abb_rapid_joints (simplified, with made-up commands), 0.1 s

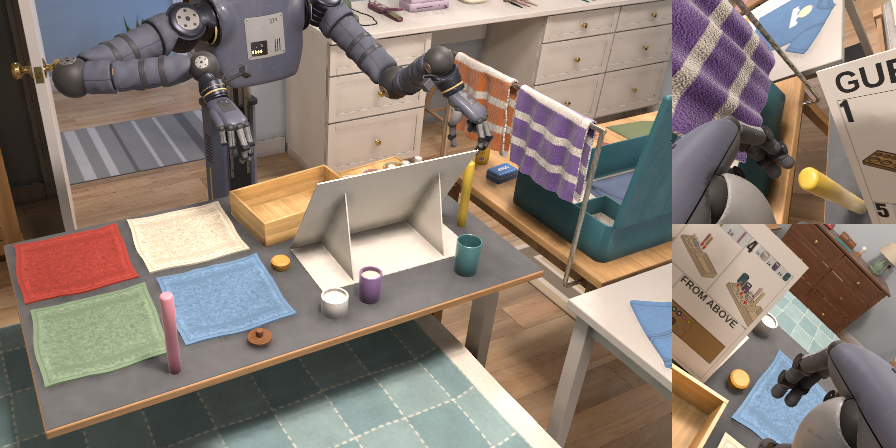R joints 41 78 -43 141 44 -74 64, 441 -277 232, 14 0 -99, 99 -2 14, 36, tips 15 21 124, 24 72 126, 7 73 126, -10 40 66, -22 39 59. L joints 55 13 -24 76 7 -95 36, 701 226 226, 0 0 -100, -93 -38 0, 48, tips 15 -15 124, 24 -78 125, 6 -78 125, -10 -40 66, -21 -39 59. Torso joints 731. Base. Camera 1792 -1029 1004, -67 52 -53, 60 80 3
T_ROB_R: MoveAbsJ [41.4,78.0,-43.4,141.5,43.8,-74.1,63.8], v10, fine, tool0;
T_ROB_R: g_MoveTo 35.8;
T_ROB_R: Set_thumb [15.0,21.5,124.5];
T_ROB_R: Set_index [23.8,71.9,125.6];
T_ROB_R: Set_middle [6.6,72.6,125.8];
T_ROB_R: Set_ring [-9.8,40.2,65.8];
T_ROB_R: Set_little [-21.7,39.1,59.2];
T_ROB_L: MoveAbsJ [55.4,13.4,-23.5,76.3,7.3,-94.6,36.1], v10, fine, tool0;
T_ROB_L: g_MoveTo 47.8;
T_ROB_L: Set_thumb [15.3,-15.2,124.3];
T_ROB_L: Set_index [23.8,-78.1,125.0];
T_ROB_L: Set_middle [6.1,-78.0,125.4];
T_ROB_L: Set_ring [-10.2,-39.8,65.8];
T_ROB_L: Set_little [-21.3,-39.0,59.4];
Set_torso [731.0];
Set_base [0.0,0.0,0.0];

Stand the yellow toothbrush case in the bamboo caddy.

T_ROB_R: MoveAbsJ [41.4,78.0,-43.3,141.6,43.9,-74.1,63.9], v10, fine, tool0;
T_ROB_R: Set_thumb [14.8,21.1,124.5];
T_ROB_R: Set_index [23.8,72.5,125.6];
T_ROB_R: Set_middle [6.6,72.1,125.7];
T_ROB_R: Set_ring [-9.9,40.2,66.0];
T_ROB_R: Set_little [-21.6,39.0,59.2];
T_ROB_L: MoveAbsJ [58.3,11.9,-23.8,69.8,6.6,-91.5,36.0], v300, fine, tool0;
T_ROB_L: g_MoveTo 48.0;
T_ROB_L: Set_thumb [15.4,-15.0,124.3];
T_ROB_L: Set_index [23.8,-77.8,125.0];
T_ROB_L: Set_ring [-10.4,-40.0,65.0];
T_ROB_L: Set_little [-21.0,-39.0,59.5];
